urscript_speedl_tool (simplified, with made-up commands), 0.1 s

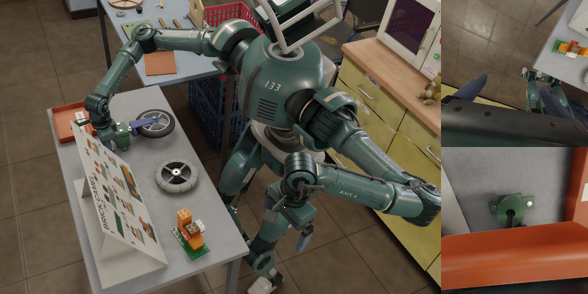R -349 1108 1067, 4 100 3, -50 0 87, 30. L 196 851 574, 0 100 0, -58 0 82, 110. Base. Camera 1129, 4 71 70, 100 -5 0

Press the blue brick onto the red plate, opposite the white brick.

right: speedl(in_tool([0.002, -0.008, -0.100, 0.00, 0.00, 0.00]), a=5)
right: rq_move(209)
left: speedl(in_tool([0.000, 0.000, 0.000, 0.00, 0.00, 0.00]), a=5)
left: rq_move(0)
set_base([0.000, 0.000, 0.00])
